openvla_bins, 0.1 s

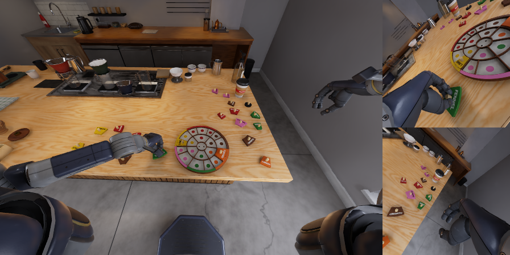R 477 -70 468, 0 65 76, 3 -76 65, 20, tips 15 29 124, 24 64 125, 6 64 125, -10 40 66, -21 39 60. L -162 112 623, 0 65 76, -30 72 -62, 6, tips 15 -35 125, 24 -56 125, 6 -57 126, -10 -41 65, -21 -39 58. Base. Camera 1531, 0 -65 -76

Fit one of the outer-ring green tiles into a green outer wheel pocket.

128 128 128 128 128 128 53 128 128 128 128 128 128 128 128 128 128 128 128 128 128 128 128 124 122 128 128 128 6 128 128 128 128 128 128 128 128 128 128 128 128 128 128 128 128 128 128
